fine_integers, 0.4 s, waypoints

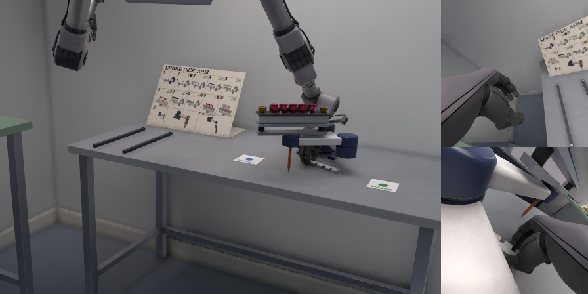R 216 -502 18, 0 0 -100, -66 75 0, 18, tips 15 31 123, 22 65 124, 5 64 125, -11 40 60, -27 38 54. L 481 321 408, 0 0 -100, -100 0 0, 34, tips 15 -23 124, 23 -71 125, 5 -71 125, -11 -40 66, -27 -37 59. Base. Camera -1497 -64 564, 96 -6 -28, -5 -100 3
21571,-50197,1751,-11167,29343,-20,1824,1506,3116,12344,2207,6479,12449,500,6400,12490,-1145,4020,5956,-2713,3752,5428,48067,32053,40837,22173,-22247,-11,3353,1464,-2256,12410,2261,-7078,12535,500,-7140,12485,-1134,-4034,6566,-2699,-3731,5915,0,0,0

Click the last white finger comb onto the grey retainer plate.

24130,-48734,2457,-11167,29347,-22,368,1767,5559,11384,2110,5214,12049,500,5052,11955,-1144,4118,5713,-2722,3891,5176,48135,31464,41224,21877,-22630,312,3366,1472,-2210,12410,2242,-7075,12537,500,-7144,12481,-1145,-4053,6492,-2724,-3725,5923,-11,3,-1
